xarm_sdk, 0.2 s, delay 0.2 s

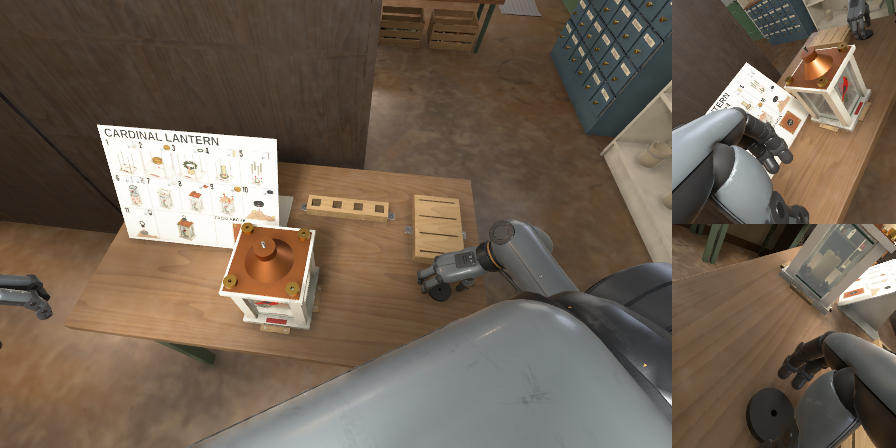R 269 -373 879, 0 1 -100, 44 90 1, 68, tips 17 4 124, 27 89 124, 6 89 125, -13 40 67. L 385 329 1168, 0 1 -100, -50 87 1, 45, tips 17 -16 123, 26 -77 125, 6 -77 125, -13 -40 66. Base. Head -23 57. Camera 114 -27 1595, 50 -21 -84, -39 -92 0
right.set_servo_cartesian([269.4, -372.8, 878.8, 179.4, -0.3, 153.6])
right.set_gripper_position(602)
right.move_thumb(16.7, 4.5, 123.5)
right.move_index(27.4, 88.8, 124.3)
right.move_middle(5.6, 89.0, 124.6)
right.move_ring(-13.1, 40.5, 66.9)
left.set_servo_cartesian([384.8, 329.0, 1167.8, 179.6, -0.1, -150.1])
left.set_gripper_position(394)
left.move_thumb(16.9, -16.2, 123.4)
left.move_index(26.3, -77.2, 124.8)
left.move_middle(5.6, -77.2, 124.8)
left.move_ring(-13.1, -40.3, 66.4)
base.move(0.0, 0.0, 0.0)
head.move(-23.0, 57.3)

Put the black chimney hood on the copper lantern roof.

right.set_servo_cartesian([270.3, -372.0, 863.4, 179.4, -0.3, 153.6])
right.set_gripper_position(603)
right.move_thumb(16.7, 4.9, 123.4)
right.move_index(27.9, 88.9, 124.3)
right.move_middle(5.6, 89.2, 124.6)
right.move_ring(-13.2, 40.5, 67.0)
left.set_servo_cartesian([385.2, 329.0, 1167.7, 179.6, -0.1, -150.1])
left.move_thumb(16.8, -16.3, 123.4)
left.move_index(26.8, -77.0, 124.8)
left.move_middle(5.6, -77.1, 124.8)
left.move_ring(-13.3, -40.2, 66.2)
base.move(-0.1, 0.0, 0.0)
